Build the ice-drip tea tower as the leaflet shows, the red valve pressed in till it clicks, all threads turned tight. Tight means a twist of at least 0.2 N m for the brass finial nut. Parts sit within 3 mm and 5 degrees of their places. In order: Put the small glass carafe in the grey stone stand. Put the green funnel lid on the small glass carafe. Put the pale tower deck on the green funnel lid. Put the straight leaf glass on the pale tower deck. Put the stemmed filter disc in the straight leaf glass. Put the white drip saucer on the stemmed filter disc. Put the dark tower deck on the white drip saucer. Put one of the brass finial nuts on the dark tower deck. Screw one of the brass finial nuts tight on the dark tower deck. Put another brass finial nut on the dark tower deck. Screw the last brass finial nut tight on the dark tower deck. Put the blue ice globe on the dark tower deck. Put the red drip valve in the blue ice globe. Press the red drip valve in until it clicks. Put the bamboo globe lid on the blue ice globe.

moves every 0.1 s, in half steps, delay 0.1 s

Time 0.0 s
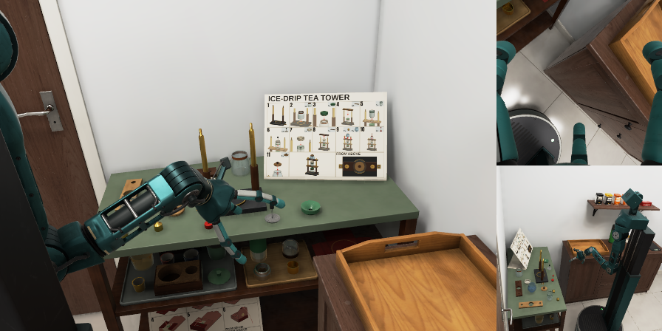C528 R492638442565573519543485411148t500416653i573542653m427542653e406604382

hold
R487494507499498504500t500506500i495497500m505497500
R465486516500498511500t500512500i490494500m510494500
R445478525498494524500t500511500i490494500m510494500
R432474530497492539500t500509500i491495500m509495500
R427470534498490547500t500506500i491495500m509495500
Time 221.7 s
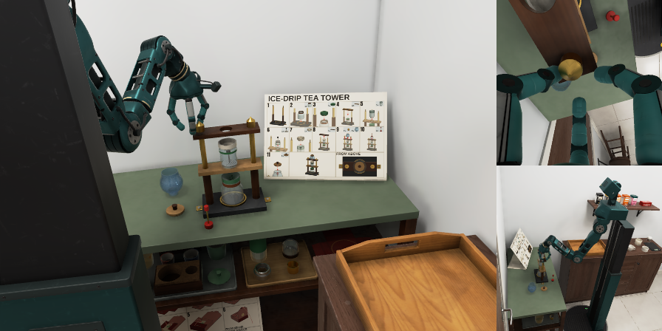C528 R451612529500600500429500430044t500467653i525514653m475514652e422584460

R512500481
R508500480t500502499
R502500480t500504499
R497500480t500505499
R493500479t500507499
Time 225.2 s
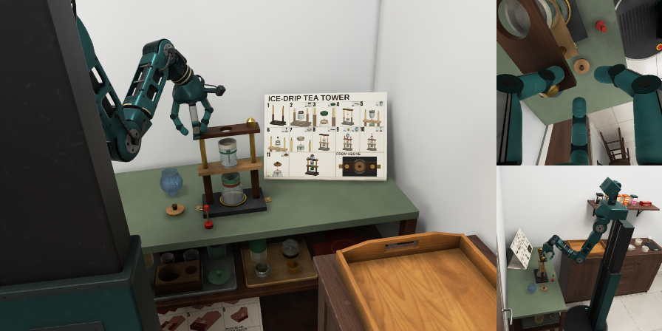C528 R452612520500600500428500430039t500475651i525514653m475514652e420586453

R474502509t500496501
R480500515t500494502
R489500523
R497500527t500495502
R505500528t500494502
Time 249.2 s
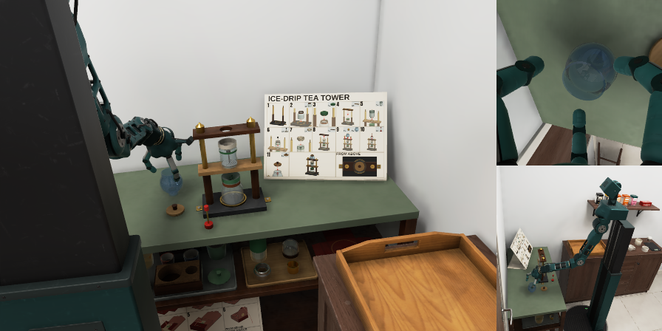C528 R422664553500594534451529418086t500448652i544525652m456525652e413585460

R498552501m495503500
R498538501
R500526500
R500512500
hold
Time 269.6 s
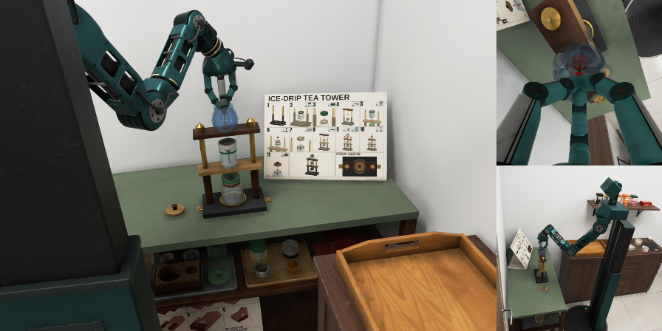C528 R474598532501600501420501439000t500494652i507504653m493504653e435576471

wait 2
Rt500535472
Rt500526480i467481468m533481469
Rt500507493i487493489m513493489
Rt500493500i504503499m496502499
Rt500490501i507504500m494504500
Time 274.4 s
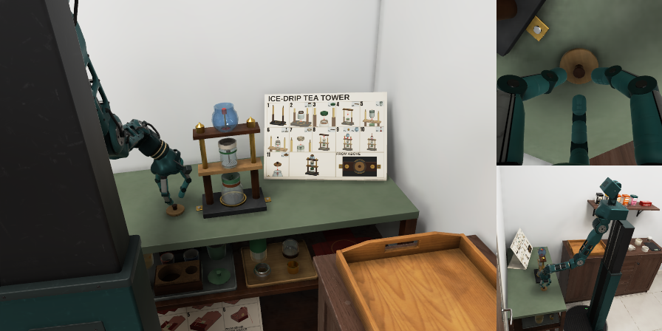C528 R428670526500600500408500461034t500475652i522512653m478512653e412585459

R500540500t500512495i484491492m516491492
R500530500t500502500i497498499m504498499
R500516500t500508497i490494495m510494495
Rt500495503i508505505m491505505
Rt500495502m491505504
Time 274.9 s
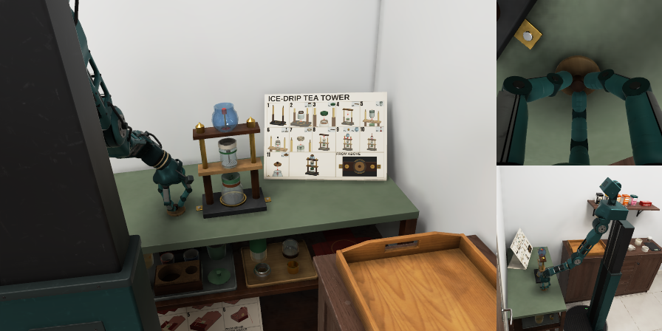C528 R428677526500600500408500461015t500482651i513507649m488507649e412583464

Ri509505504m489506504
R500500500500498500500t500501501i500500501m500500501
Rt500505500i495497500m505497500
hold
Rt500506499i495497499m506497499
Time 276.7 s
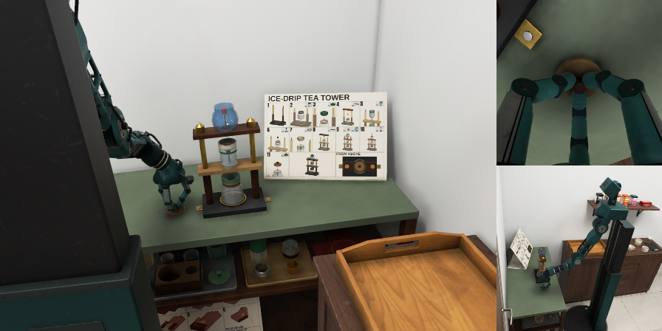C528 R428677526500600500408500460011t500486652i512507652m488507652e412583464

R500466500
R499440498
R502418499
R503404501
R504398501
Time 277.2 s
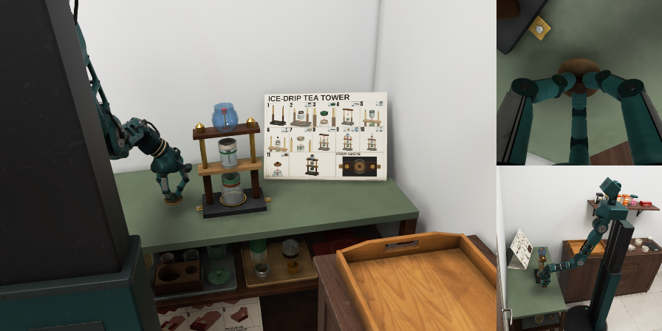C528 R428662526500600500408500460011t500486652i512507652m488507652e413586455

R507398502
R510396503
R511396502
R516398503500498500500
R520398504500496500500
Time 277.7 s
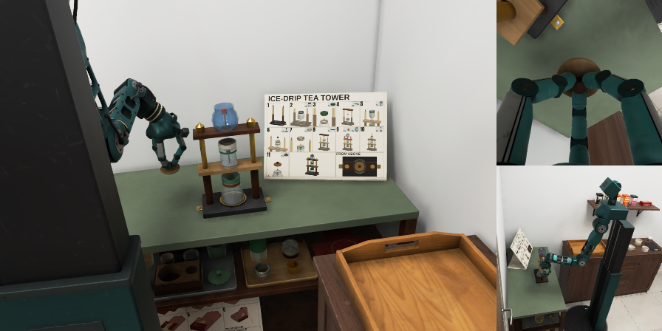C528 R431634526500600501408500460011t500486652i512507652m488507652e413587454

R525400506497496499500
R533402510497496499500
R542408511498496501500
R555414511498496501500
R565420511500496500500
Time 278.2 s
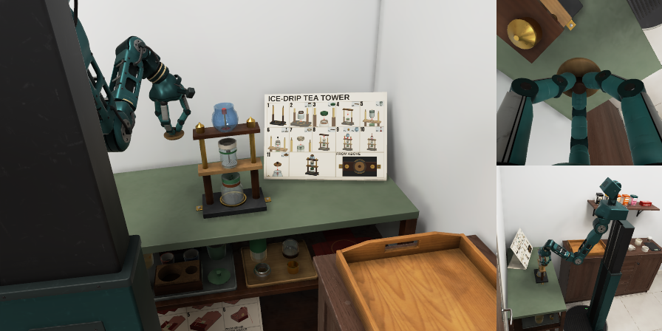C528 R439608528500600500410500457011t500486652i512507652m488507652e418582465

R571424509500494500500
R573428508
R577434509500496500500
R584444509499496498500
R586462508
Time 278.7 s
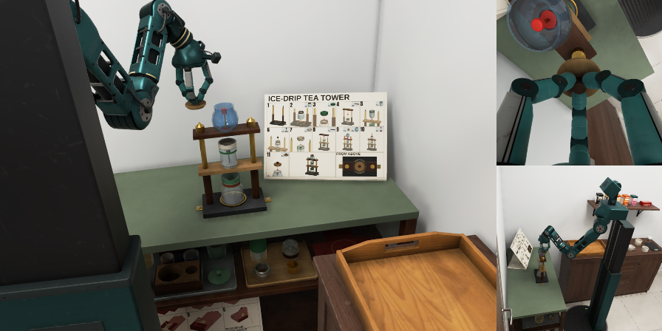C528 R460588531500600500412500453011t500486652i512507652m488507652e430574477

R581480508500498500500
R557508506i491494495m509494495
R527526503
R506524500
hold
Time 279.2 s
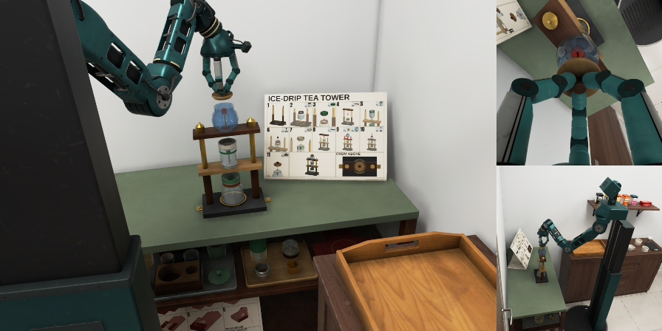C528 R475588532499600499412499452011t500486652i512507652m488507652e437571477

hold
hold
R501510502502498499500
R499520503
R498522501
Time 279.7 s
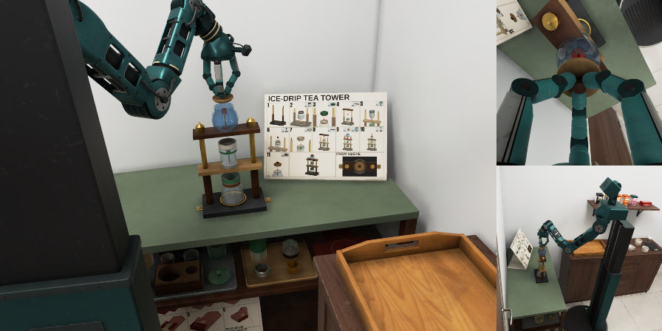C528 R475590532500600501413500451011t500486652i512507652m488507652e436572476

R498516501i492494495m509494495
R498512501i492494495m509494495
R501512502i492494495m508494495
Ri492494495m508494495
Ri492494495m508494495
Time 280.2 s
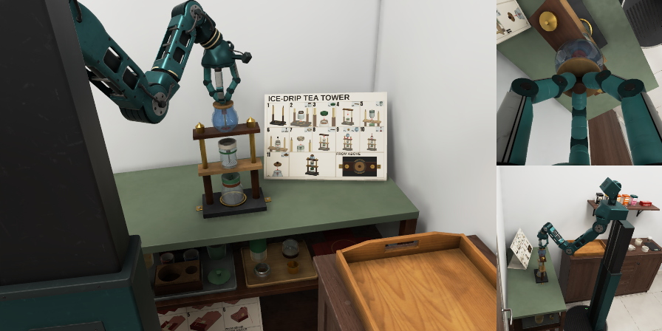C528 R475594533500600501413500451011t500486652i512507652m488507652e435574475

R499500498i492494495m508493495
Ri492494495m508493495
Ri492494495m508493495
Ri492494495m508493495
Rt500504498i496497498m504497498
Rt500499500i499500500m501500500
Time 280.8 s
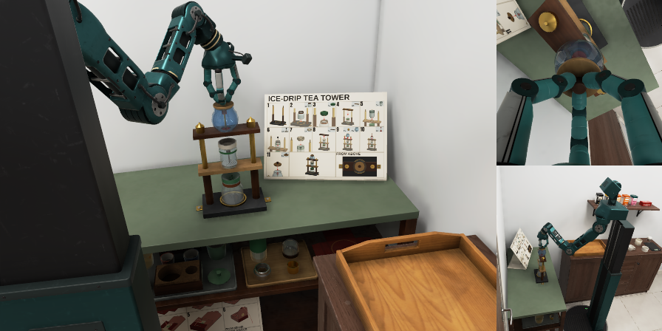C528 R475594533500600501413500451012t500486652i512507652m488507652e435574474

Ri501500500m499500500
Rt500498500i501501500m499501500
Rt500498500i502501500m498501500
Rt500497500i502501500m498501500
Rt500497500i503502500m497502500
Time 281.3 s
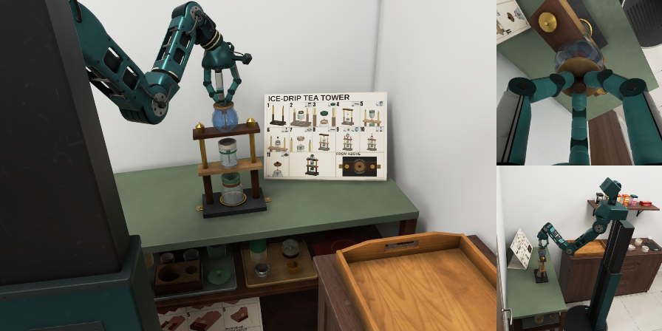C528 R475594533500600501413500451018t500482652i514508652m485508652e435574474

Ri503502500m497502500
Rt500498500
Ri502501500m498501500
Rt500498500
hold
R500490500
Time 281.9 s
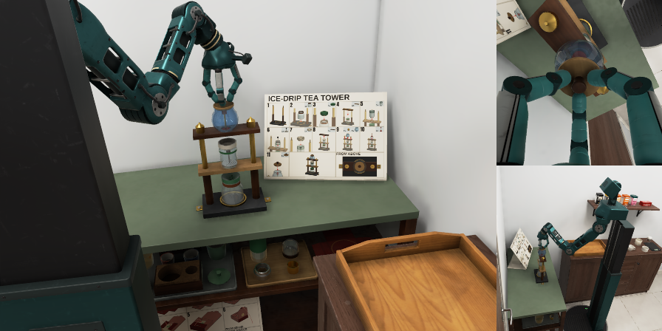C528 R475594533500600501413500451025t500479652i518510652m482510652e435574474

R500470500
R500466500
R500482500
R500496500
hold
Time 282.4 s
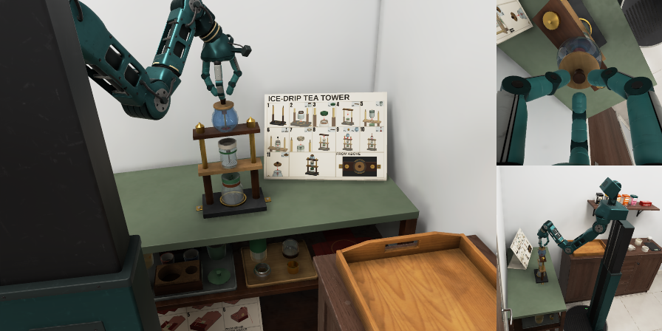C528 R475589533500600501413501451025t500479652i518510652m482510652e436572477

hold
R497480497507500495500t500494500i506504500m494503500
R492462488514500491500t500488500i511506500m489506500
R479466463523500486500t500483500i515509500m485509500
R464478440530500483500t500482500i516509500m484509500
R458488428528500484500t500482500i517510500m483510500
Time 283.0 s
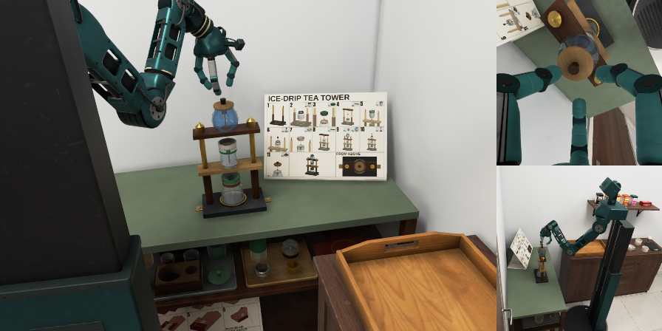C528 R471582526510598517414517452057t500462652i531518652m469518652e431579468

R458494428521500486500t500485500i515509500m485509500
R468500444514500491500m490506500
R479502463509500495500
R490502482
hold
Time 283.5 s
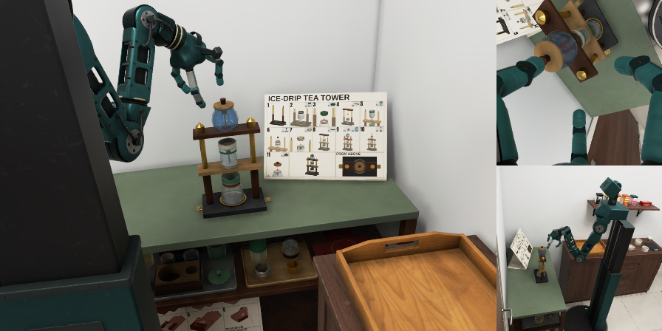C528 R463581513518594530416530455090t500447652i546527652m454526652e423586453

hold
hold
hold
hold
hold
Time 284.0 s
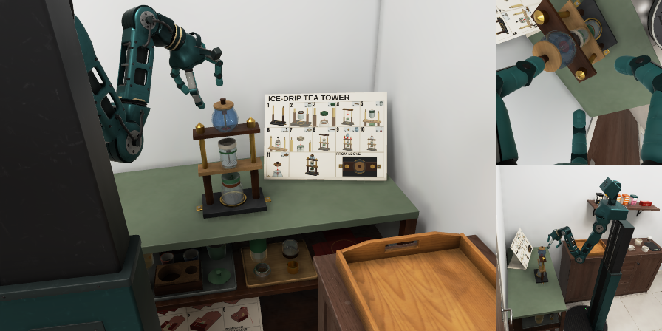C528 R463581513518594529416530455090t500447652i546527652m454527652e423586453

hold
hold
hold
hold
hold
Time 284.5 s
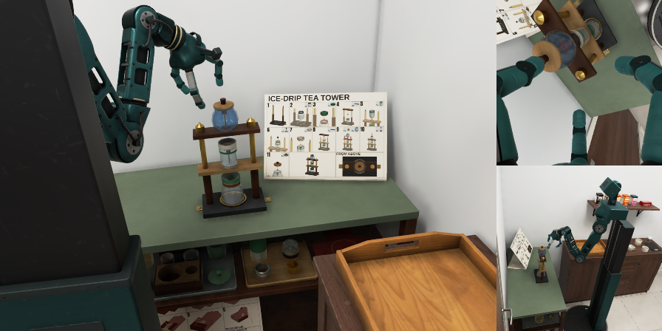C528 R463581513518594529416530455090t500447652i546527652m454527652e423586453

done
